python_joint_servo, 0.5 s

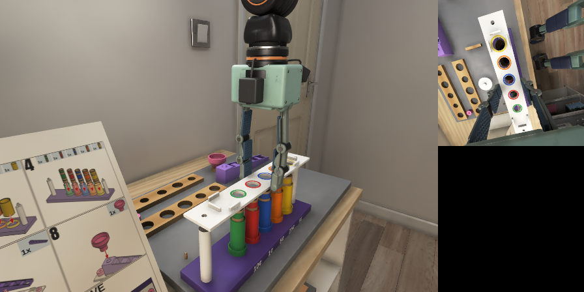R joints -26 12 -17 122 5 46 -86, 407 67 161, 0 0 -100, -100 -1 0, 51. Torso joints 341. Base. Camera 193 414 345, 64 -70 -32, -74 -67 -1
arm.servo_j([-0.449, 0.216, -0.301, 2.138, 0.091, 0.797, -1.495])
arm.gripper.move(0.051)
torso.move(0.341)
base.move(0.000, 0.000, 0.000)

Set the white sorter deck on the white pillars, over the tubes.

arm.servo_j([-0.439, 0.249, -0.293, 2.152, 0.107, 0.752, -1.510])
arm.gripper.move(0.046)
